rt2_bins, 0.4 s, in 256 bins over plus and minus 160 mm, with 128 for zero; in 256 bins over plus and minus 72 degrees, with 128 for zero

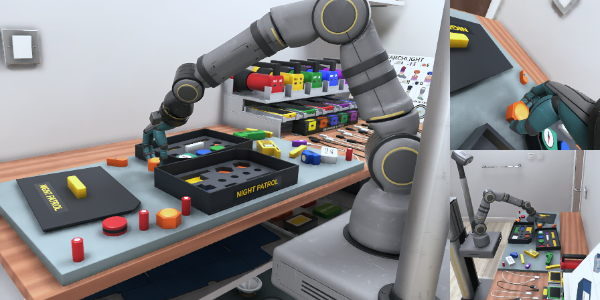R 525 196 62, 0 0 -100, 100 0 0, 35, tips 13 15 105, 17 62 105, 3 63 105. Base. Camera -234 694 360, 70 -66 -29, -68 -73 4

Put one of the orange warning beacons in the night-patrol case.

0 95 82 146 129 129 80 193 128 128 128 128 126 128 127 126 128 128 128 128
